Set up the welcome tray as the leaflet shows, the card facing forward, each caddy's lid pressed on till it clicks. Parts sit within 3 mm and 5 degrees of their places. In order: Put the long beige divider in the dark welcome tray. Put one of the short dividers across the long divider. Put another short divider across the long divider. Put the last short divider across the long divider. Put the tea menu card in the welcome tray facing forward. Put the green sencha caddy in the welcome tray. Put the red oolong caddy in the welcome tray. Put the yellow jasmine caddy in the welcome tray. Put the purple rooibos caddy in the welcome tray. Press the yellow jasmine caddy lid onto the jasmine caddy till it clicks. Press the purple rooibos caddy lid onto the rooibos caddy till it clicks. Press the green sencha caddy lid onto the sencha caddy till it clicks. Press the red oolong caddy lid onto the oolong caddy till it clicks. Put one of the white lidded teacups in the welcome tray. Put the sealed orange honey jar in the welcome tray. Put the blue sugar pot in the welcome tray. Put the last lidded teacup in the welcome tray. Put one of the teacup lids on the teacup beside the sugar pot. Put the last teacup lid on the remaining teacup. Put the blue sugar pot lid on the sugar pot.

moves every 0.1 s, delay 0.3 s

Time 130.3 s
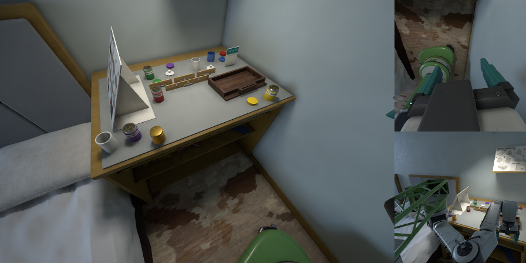C553 R631560319500600500575500566094e646513235 E459553

hold
R500497500
R500490500e500491500
R500482500e500482500
R500476500e500477500
R500475500e500477500
R500475500e500477500
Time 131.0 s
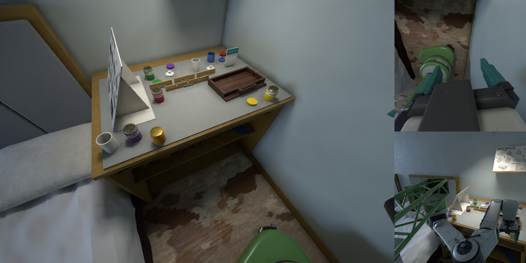C553 R631559319500600500575500566094e646514235 E459553

R500477500e500477500
R500482500e500480500
R500490500e500486500
Re500494500
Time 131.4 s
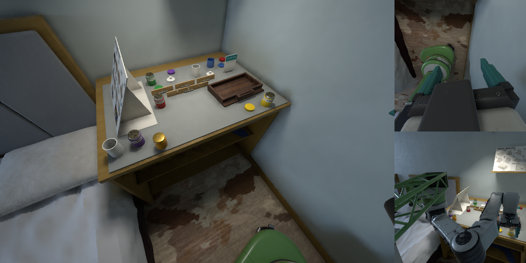C553 R631558319500600500575500566094e646514235 E459553

hold
hold
hold
hold
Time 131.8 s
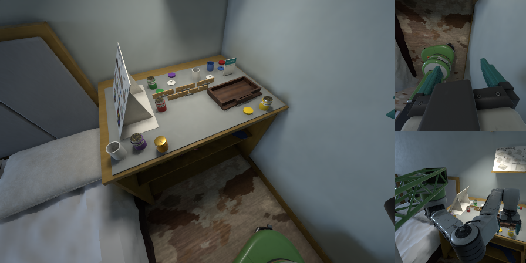C553 R631560319500600500575500566094e646513235 E459553

B501500499
B505501498
B510501497
B515502495
B519503492
B523503490
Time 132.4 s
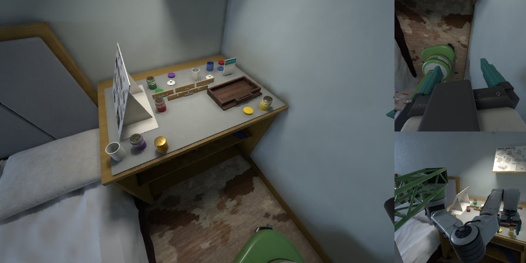C553 R631560319500600500575500566094e646513235 E459553

B528503489
B532504488
B535505487
B538505485
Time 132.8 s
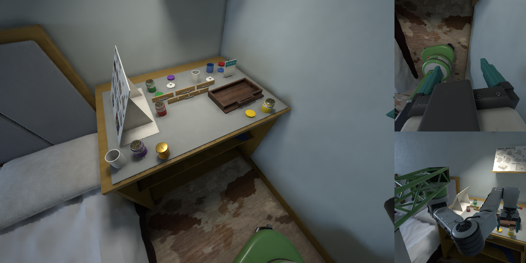C553 R631560319500600500575500566094e646513235 E459553

B541504484
B544505483
B545506482
B546506482
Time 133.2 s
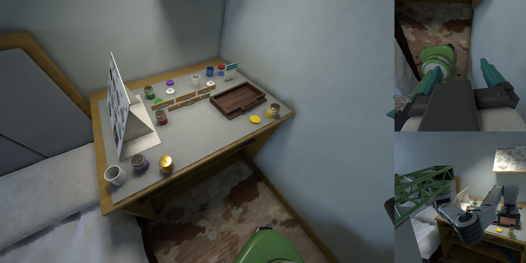C553 R631560319500600500575500566094e646513235 E459553

B547505482
B548505482
B547506482
B546506482
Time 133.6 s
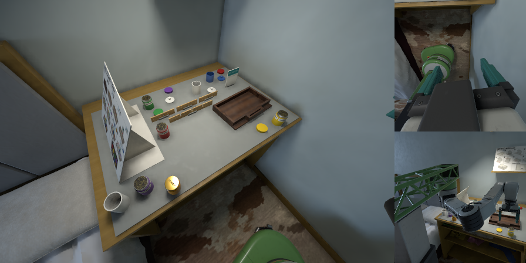C553 R631560319500600500575500566094e646513235 E459553

B545505482
B543505483
B541505484
B538505485
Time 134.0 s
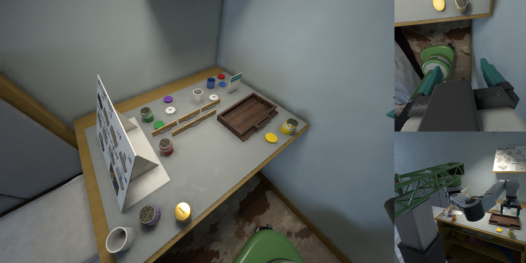C553 R631560319500600500575500566094e646513235 E459553

B535504487
R500499499 B531503488
B527503489
B523503491
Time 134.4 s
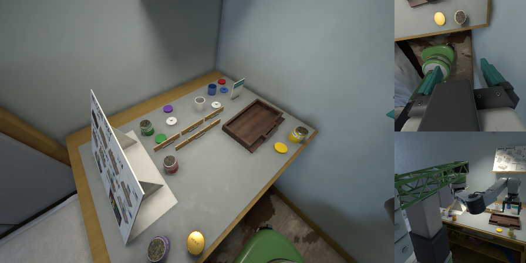C553 R631560319500600500575500566094e646513235 E459553

B518503493
B514502495
B509501497
hold
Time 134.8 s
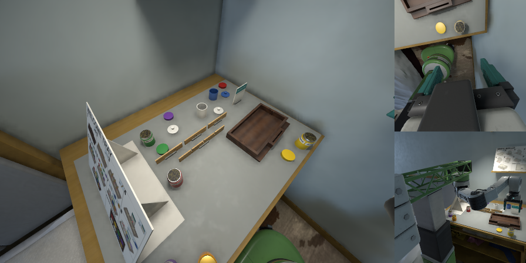C553 R631560319500600500575500566094e646513235 E459553

hold
hold
hold
E506501
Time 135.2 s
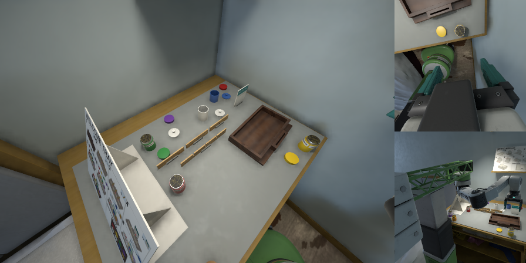C553 R631560319500600500575500566094e646513235 E459553

E526504
E557509
E584514
E595516
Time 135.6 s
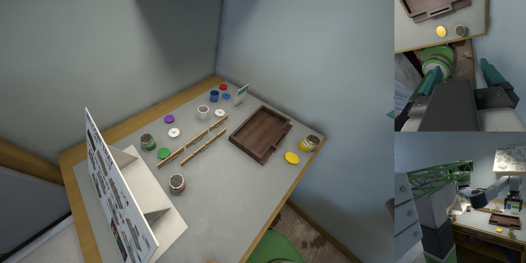C553 R631560318500600500575500566094e646513234 E459553

E584514
E556509
hold
hold
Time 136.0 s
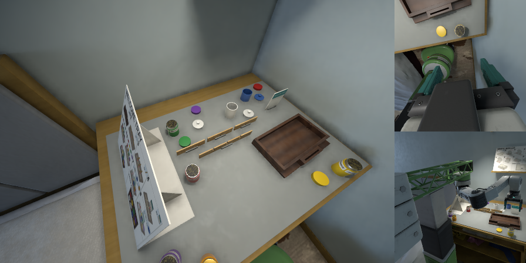C556 R651559276500600500591500540094e639512191 E477556

hold
hold
hold
hold
